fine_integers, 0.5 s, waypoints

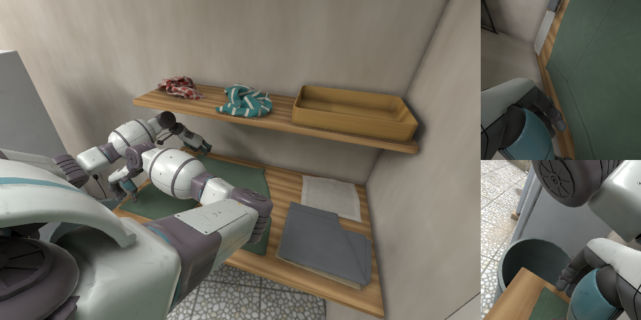R 445 346 837, -1 -1 -100, -21 98 -1, 44, tips 21 25 153, 29 90 154, 6 90 154. L 877 320 842, 52 12 -85, -22 98 0, 41, tips 21 -27 153, 30 -89 154, 6 -89 154. Base. Camera 99 -389 1504, 71 42 -57, 52 -85 2
44488,34607,83735,3324,-31169,121,4437,2136,2527,15297,2943,9022,15447,622,8986,15396,87712,31999,84223,-2819,25716,865,4137,2134,-2707,15317,2971,-8878,15448,558,-8889,15412,0,0,0

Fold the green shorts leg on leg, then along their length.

44356,34603,80281,3321,-31173,-205,4501,2159,2544,15288,2939,9028,15444,618,9015,15397,88326,31609,81031,-2677,25981,127,4150,2146,-2716,15328,2996,-8888,15444,580,-8864,15416,0,1,0
